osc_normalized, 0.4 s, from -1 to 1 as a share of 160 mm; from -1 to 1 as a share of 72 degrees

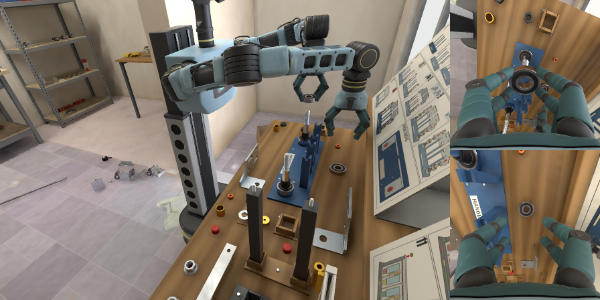R 589 -130 156, 0 0 -100, 100 0 0, 54, tips 19 -36 131, 19 35 131, -19 35 131, -19 -35 131. L 456 -3 210, 0 0 -100, 96 28 0, 32, tips 19 24 130, 19 -25 131, -19 -25 130, -19 25 130. Base. Camera 578 -853 543, -42 72 -55, 89 44 -10

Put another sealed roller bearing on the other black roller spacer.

[0.048, -0.004, -0.472, 0.000, 0.000, 0.000, 0.02, 0.000, 0.000, 0.000, 0.000, 0.000, 0.000, 0.000, 0.000, 0.000, 0.000, 0.000, 0.000, 0.000, 0.000, 0.000, 0.000, 0.000, 0.000, 0.69, 0.000, 0.000, 0.000, 0.000, 0.000, 0.000, 0.000, 0.000, 0.000, 0.000, -0.006, 0.000, 0.000, 0.000, 0.000]
